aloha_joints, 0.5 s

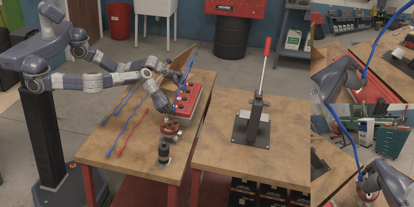R joints -2 97 -109 53 54 -74 144, 722 -19 171, 57 26 -78, 42 -91 0, 3, tips 17 34 124, 17 61 126, 7 45 63, -10 43 56, -22 42 51. L joints 23 57 -42 75 3 -79 97, 715 238 167, 58 -28 -76, -43 -90 1, 3, tips 16 -34 124, 16 -60 126, 7 -45 62, -10 -43 56, -22 -42 51. Torso joints 584. Base. Camera 1040 -1425 1137, -24 81 -54, 96 29 1
[0.397, 0.991, -0.737, 1.309, 0.044, -1.374, 1.701, 0.03, 0.016, -0.034, 0.124, 0.016, -0.060, 0.126, 0.007, -0.045, 0.062, -0.010, -0.043, 0.056, -0.022, -0.042, 0.051, -0.035, 1.693, -1.907, 0.928, 0.948, -1.290, 2.519, 0.04, 0.017, 0.034, 0.124, 0.017, 0.061, 0.126, 0.007, 0.045, 0.063, -0.010, 0.043, 0.056, -0.022, 0.042, 0.051, 0.584, 0.000, 0.000, 0.000]

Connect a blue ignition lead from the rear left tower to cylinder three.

[0.379, 0.973, -0.741, 1.244, 0.019, -1.302, 1.720, 0.00, 0.017, -0.049, 0.119, 0.019, -0.042, 0.119, 0.007, -0.045, 0.062, -0.010, -0.043, 0.055, -0.022, -0.042, 0.051, -0.061, 1.647, -1.913, 0.861, 0.922, -1.250, 2.515, 0.00, 0.017, 0.049, 0.119, 0.019, 0.045, 0.120, 0.007, 0.044, 0.063, -0.010, 0.042, 0.056, -0.022, 0.042, 0.051, 0.584, 0.000, 0.000, 0.000]
